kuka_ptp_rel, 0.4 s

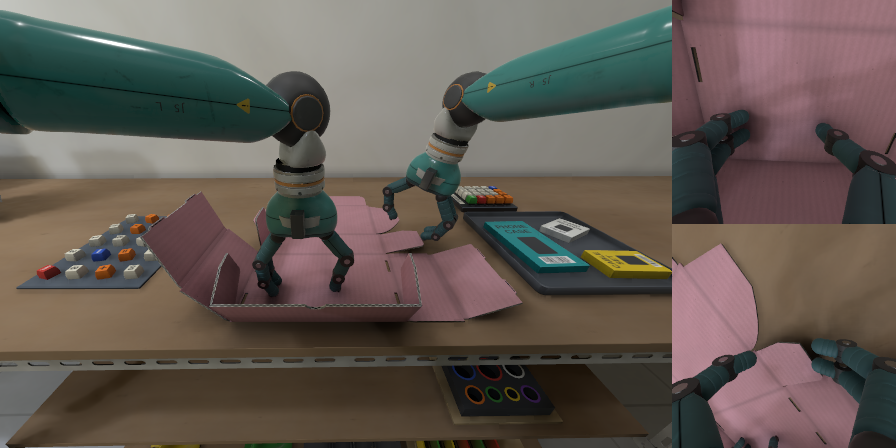R joints 80 29 -73 39 -87 65 -34, 643 -145 32, 15 21 -97, -53 -81 -26, 56, tips 0 -37 135, 12 36 135, -12 37 136. L joints 77 28 -73 75 -105 82 -28, 490 45 18, 0 1 -100, 0 -100 -1, 73, tips 0 44 145, 12 -46 146, -12 -46 146. Torso joints 487. Base. Head 0 28. Camera 197 0 272, 88 0 -47, 0 -100 0

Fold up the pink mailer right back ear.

R: PTP_REL {A1 2.37, A2 0.30, A3 -0.09, A4 2.40, A5 -0.10, A6 1.88, A7 3.16}
R: GRIP(53.2)
R: SET_middle({middle_x 0.0, middle_y -1.5, middle_z -1.0})
L: GRIP(75.7)
